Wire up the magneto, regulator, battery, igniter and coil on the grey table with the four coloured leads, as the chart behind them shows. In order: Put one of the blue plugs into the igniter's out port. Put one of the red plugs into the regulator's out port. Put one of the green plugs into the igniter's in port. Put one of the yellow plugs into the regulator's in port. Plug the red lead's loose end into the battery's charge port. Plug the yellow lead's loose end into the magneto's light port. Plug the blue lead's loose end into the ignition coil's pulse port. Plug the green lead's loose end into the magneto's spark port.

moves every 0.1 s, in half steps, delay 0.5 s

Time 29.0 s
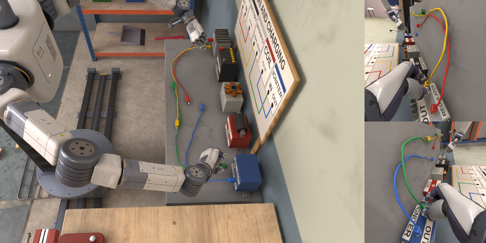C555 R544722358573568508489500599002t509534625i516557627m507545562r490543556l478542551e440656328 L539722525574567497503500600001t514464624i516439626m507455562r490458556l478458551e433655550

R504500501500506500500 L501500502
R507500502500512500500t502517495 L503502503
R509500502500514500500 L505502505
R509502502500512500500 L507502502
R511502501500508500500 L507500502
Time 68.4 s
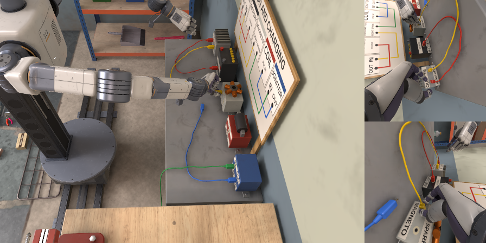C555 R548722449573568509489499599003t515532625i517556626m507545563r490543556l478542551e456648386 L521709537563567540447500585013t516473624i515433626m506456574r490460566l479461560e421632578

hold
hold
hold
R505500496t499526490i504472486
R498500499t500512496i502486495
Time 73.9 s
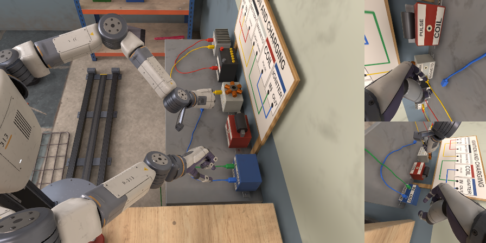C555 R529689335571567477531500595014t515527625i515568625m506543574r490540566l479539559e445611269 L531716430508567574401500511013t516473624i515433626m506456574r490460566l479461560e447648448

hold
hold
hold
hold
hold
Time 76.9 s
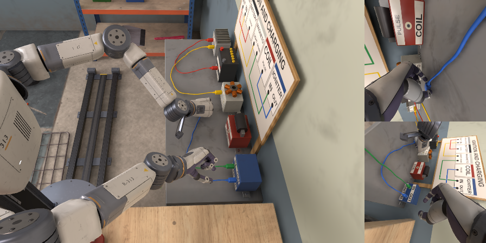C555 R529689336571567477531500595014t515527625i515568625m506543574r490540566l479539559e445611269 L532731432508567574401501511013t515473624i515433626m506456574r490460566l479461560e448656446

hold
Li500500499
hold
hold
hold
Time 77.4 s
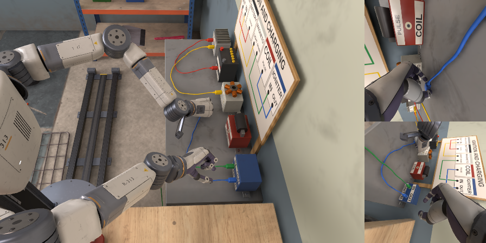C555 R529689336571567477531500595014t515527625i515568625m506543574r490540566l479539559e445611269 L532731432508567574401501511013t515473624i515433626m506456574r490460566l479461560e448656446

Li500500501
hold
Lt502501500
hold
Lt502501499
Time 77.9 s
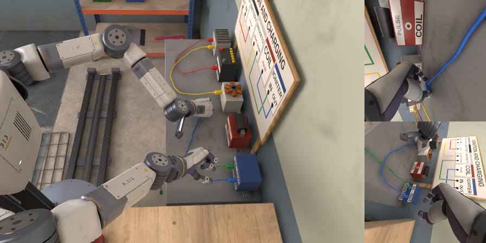C555 R529689336571567477531500595014t515527625i515568625m506543574r490540566l479539559e445611269 L532731432508567574401500511013t514473625i515433625m506456574r490460566l479461560e448656446

Lt502498500i499502500
Lt501495500i500505500
Li500506500
Lt501494500i501506500
Lt501494500i501507500
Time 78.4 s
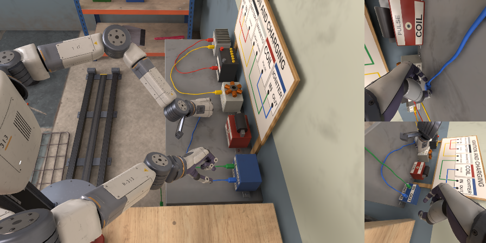C555 R529689336571567477531500595014t515527625i515568625m506543574r490540566l479539559e445611269 L532731432508567574401500511013t515473624i515434626m506456574r490460566l479461560e448656446

Lt500495500i501508500
Lt500499499
Lt501492497i502510496m500500499r500500499l500499499
Lt502485495i503516493m500500497r500500497l501500497
Lt503479493i504520491l501500497
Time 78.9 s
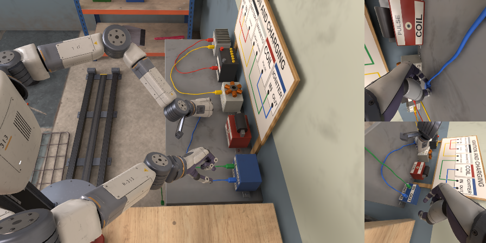C555 R529689336571567477531500595014t515527625i515568625m506543574r490540566l479539559e445611269 L532731432508567574401501511005t515468625i515439626m506456574r490460566l479461560e448656446

Lm500500497r500500497l501499497
Lt502481493m500500497r500500497l501499497
Lm500500497
L499496496498502501500t502482494m500500497r500500497l500500498
L498482492496508499500
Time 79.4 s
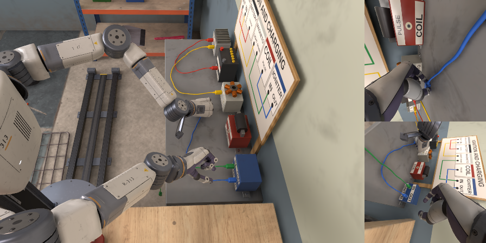C555 R529689336571567477531500595014t515527625i515568625m506543574r490540566l479539559e445611269 L532731432509567574401501511002t515466624i516442626m506456572r490460564l479461557e448656446

L501470487493516498500t503482494m500500497r500499497l500500498
L499464484489526499500t503487496i500514495m500500497l500499498
L499468475485536498500t502492498i499510497m500500497r500499498
L500472471482544497500t503491497i500511496m500500497r500499498l500499499e466476549
L501478466482548497500t502489497i501513496m500499498l500499499
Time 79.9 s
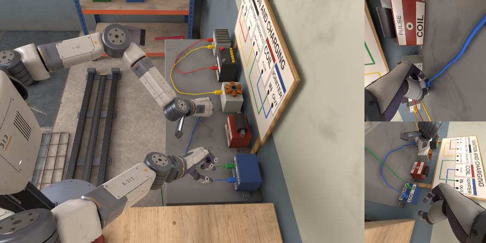C555 R529689336571567477531500595014t515527625i515568625m506543574r490540566l479539559e445611269 L532730432511568573401501513002t515466624i518442626m506456567r490460560l479460554e447655447

L502480464484550496500t502486496i502514495r499499499
L504482462486552494500t502484495i503516494r499499499
L504486462488552493500t502482494i503517493
L504492463490554493500t502481493i504519492
L508494462491554490500i503519492
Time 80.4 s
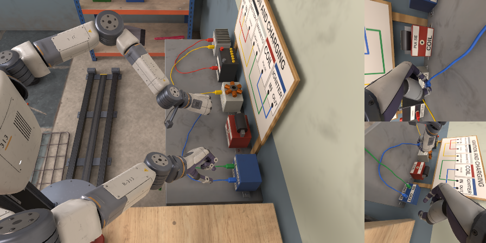C555 R529689336571567477531500595014t515527625i515568625m506543574r490540566l479539559e445611269 L533722424534576556411507545003t516467624i516442626m507456563r490458556l478459551e440649459

L510498464493554490500
L512500461497552488500
L512502461501552487500
L514506461502550487500
L517508466503546489500
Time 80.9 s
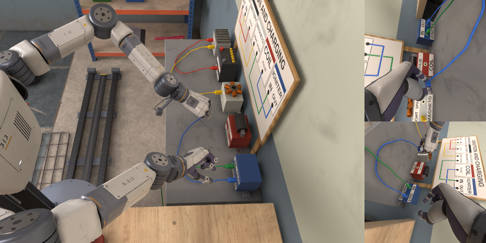C555 R529689336571567477531500595014t515527625i515568625m506543574r490540566l479539559e445611269 L535719413559577525443518580003t516466624i518442626m507455563r490457556l478458551e434650466

L520512469505542490500
L524514476506532492500t501484495i503516494
L524518483505518495500t501490497i502511496
L518514491503510497500t500492497i501509497
L507506496501504498500
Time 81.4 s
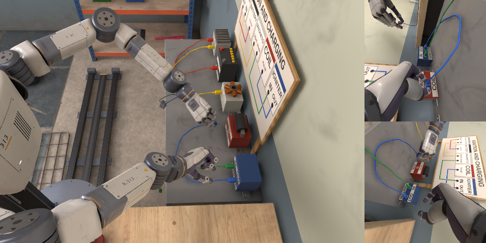C555 R529689336571567477531500595014t515527625i515568625m506543574r490540566l479539559e445611269 L539719402572570495486522597003t516466624i516442626m507455563r490457556l478458551e438652461

L502500499
Lt501491498
hold
hold
hold
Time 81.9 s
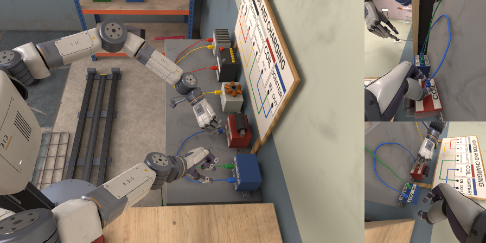C555 R529689336571567477531500595014t515527625i515568625m506543574r490540566l479539559e445611269 L544722397573566485504518598004t515467624i516441626m507455563r490457556l478458551e444656454

hold
hold
hold
hold
hold
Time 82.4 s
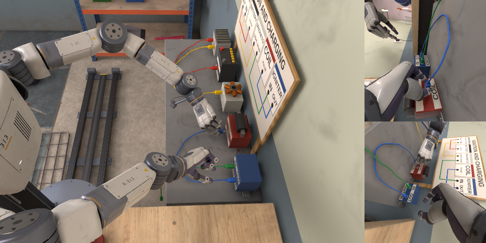C555 R529689336571567477531500595014t515527625i515568625m506543574r490540566l479539559e445611269 L544722397573566485504518598004t515467624i516441626m507455563r490457556l478458551e443656454

hold
hold
hold
hold
hold
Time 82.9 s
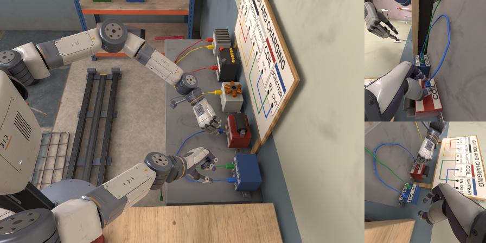C555 R529689336571567477531500595014t515527625i515568625m506543574r490540566l479539559e445611269 L544722397573566485504518598004t515467624i516441626m507455563r490457556l478458551e443656454

hold
hold
hold
L507500502
L513500502
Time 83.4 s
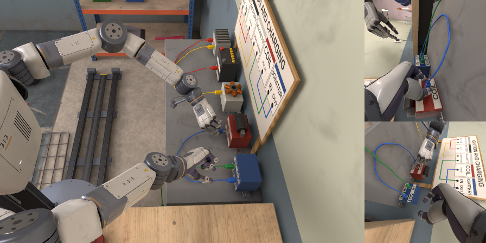C555 R529689336571567477531500595014t515527625i515568625m506543574r490540566l479539559e445611269 L544722397573566485504518598004t515467624i516441626m507455563r490457556l478458551e443656454

L515500500
L510500499
L508500500
L506500500
L504502501
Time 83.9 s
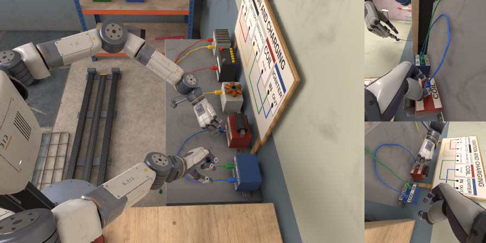C555 R529689336571567477531500595014t515527625i515568625m506543574r490540566l479539559e445611269 L545722398574566485504518598004t516467624i516441626m507455563r490457556l478458551e444657453

hold
L502500499t500490497
Lt500489497i502511497
Lt500487496i502513496
Lt500485495i503515495
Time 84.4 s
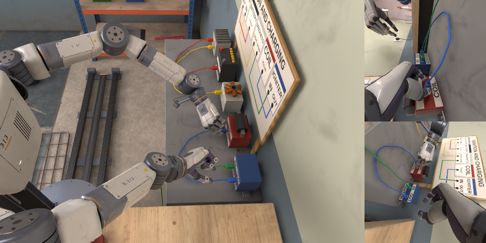C555 R529689336571567477531500595014t515527625i515568625m506543574r490540566l479539559e445611269 L547722398573566485504518598004t516467624i516441626m507455563r490457556l478458551e445657451

Lt500483494i503517493
Lt501482494i503519493
Lt500487496i501513495
Lt500486496i502515495
Lt501484495i503517494
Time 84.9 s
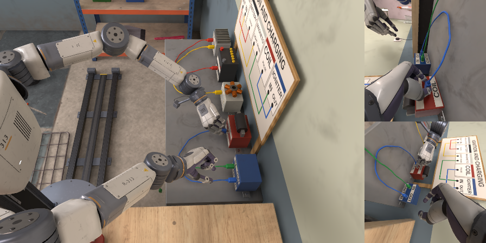C555 R529689336571567477531500595014t515527625i515568625m506543574r490540566l479539559e445611269 L547722398573566485504518598003t516466624i516442626m507455563r490457556l478458551e445657451

Lt501482494i503518493
Lt501481493i503519492
hold
hold
hold
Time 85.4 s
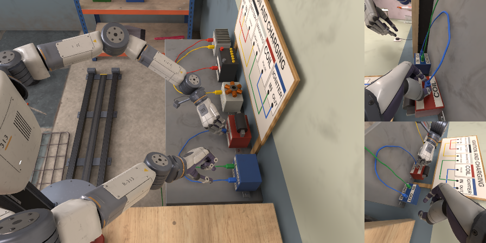C555 R529689336571567477531500595014t515527625i515568625m506543574r490540566l479539559e445611269 L547722398573566485504518598003t515466624i516442626m507455563r490457556l478458551e445657451

hold
hold
hold
L506500500t501478492i504522491
L511502501t502473489i505527487
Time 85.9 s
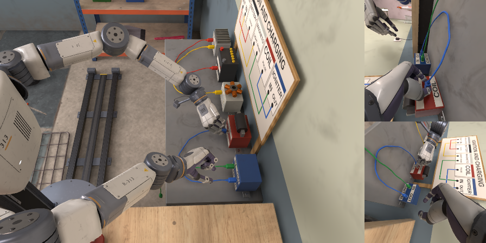C555 R529689336571567477531500595014t515527625i515568625m506543574r490540566l479539559e445611269 L547722398573566485504518598002t515466624i516442626m507455563r490457556l478458551e445657451

L513502502i505528487
L515502500t502473488
L517500501
L520500503
L522500504502498499500
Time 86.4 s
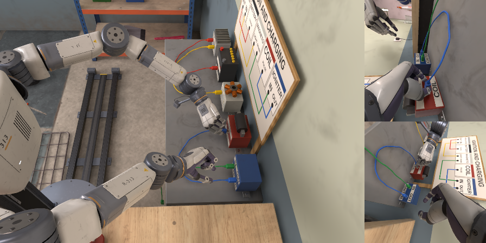C555 R529689336571567477531500595014t515527625i515568625m506543574r490540566l479539559e445611269 L548722398573566485504518598002t515466624i518442626m507455563r490457556l478458551e446658450

L524502504
hold
hold
L516502506
hold
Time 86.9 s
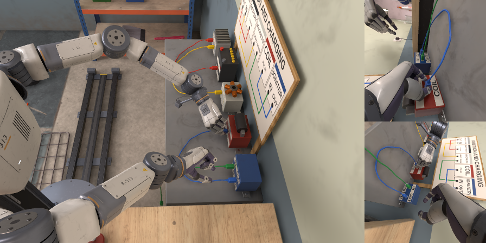C555 R528689336571567477531500595014t515527625i515568625m506543574r490540566l479539559e445611269 L550722398573567485504518598001t517465624i517441626m507455563r490457556l478458551e447659447

hold
hold
hold
hold
hold
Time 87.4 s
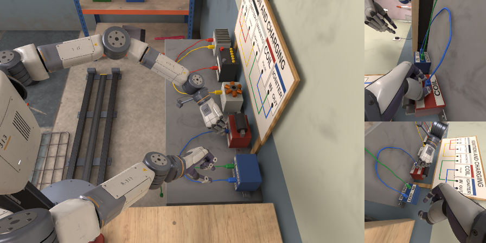C555 R528689336571567477531500595014t515527625i515568625m506543574r490540566l479539559e445611269 L550722398573567485504517598001t517464623i517441626m507455563r490457556l478458551e447659447

hold
hold
hold
hold
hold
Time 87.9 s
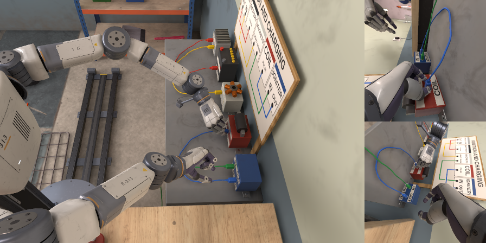C555 R528689336571567477531500595014t515527625i515568625m506543574r490540566l479539559e445611269 L550722398573567485504517598001t517464623i517441626m507455563r490457556l478458551e447659447

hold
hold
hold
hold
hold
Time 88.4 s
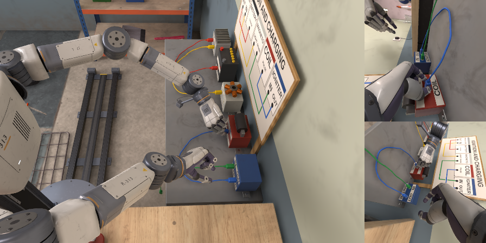C555 R528689336571567477531500595014t515527625i515568625m506543574r490540566l479539559e445611269 L550722398573567485504517598001t517464623i517441626m507455563r490457556l478458551e447659447

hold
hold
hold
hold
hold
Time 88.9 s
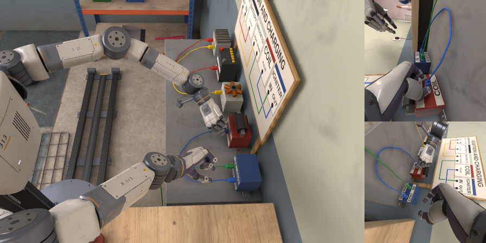C555 R528689336571567477531500595014t515527625i515568625m506543574r490540566l479539559e445611269 L550722398573567485504517598001t517464623i517441626m507455563r490457556l478458551e447659447

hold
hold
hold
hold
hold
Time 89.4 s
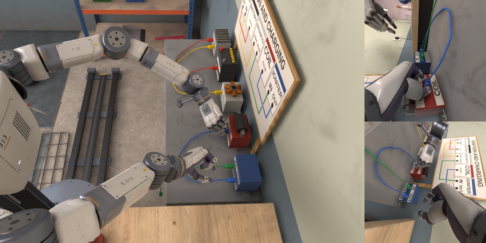C555 R528689336571567477531500595014t515527625i515568625m506543574r490540566l479539559e445611269 L550722398573567485504517598001t517464623i517441626m507455563r490457556l478458551e447659447

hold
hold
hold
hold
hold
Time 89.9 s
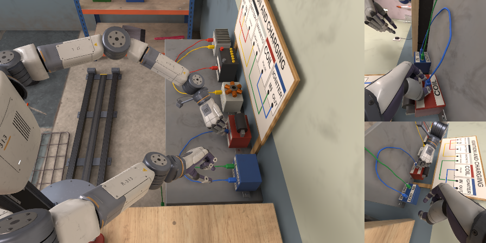C555 R528689336571567477531500595014t515527625i515568625m506543574r490540566l479539559e445611269 L550722398573567485504517598001t517464623i517441626m507455563r490457556l478458551e447659447

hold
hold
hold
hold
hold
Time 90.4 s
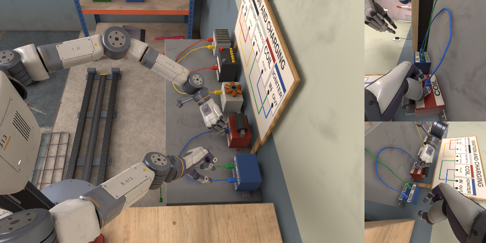C555 R528689336571567477531500595014t515527625i515568625m506543574r490540566l479539559e445611269 L550722398573567485504517598001t517464623i517441626m507455563r490457556l478458551e447659447

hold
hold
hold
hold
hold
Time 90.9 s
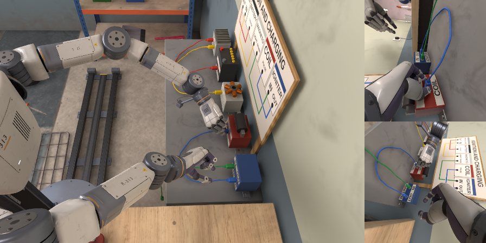C555 R528689336571567477531500595014t515527625i515568625m506543574r490540566l479539559e445611269 L550722398573567485504517598001t517464623i517441626m507455563r490457556l478458551e447659447

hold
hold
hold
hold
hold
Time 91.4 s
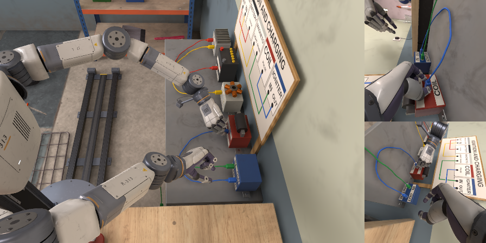C555 R528689336571567477531500595014t515527625i515568625m506543574r490540566l479539559e445611269 L550722398573567485504517598001t517464623i517441626m507455563r490457556l478458551e447659447

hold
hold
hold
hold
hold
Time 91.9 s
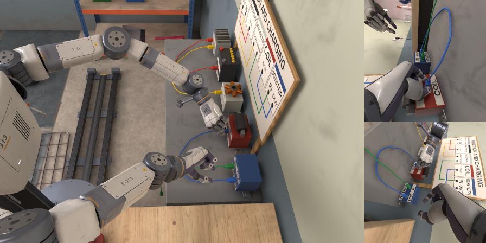C555 R528689336571567477531500595014t515527625i515568625m506543574r490540566l479539559e445611269 L550722398573567485504517598001t517464623i517441626m507455563r490457556l478458551e447659447

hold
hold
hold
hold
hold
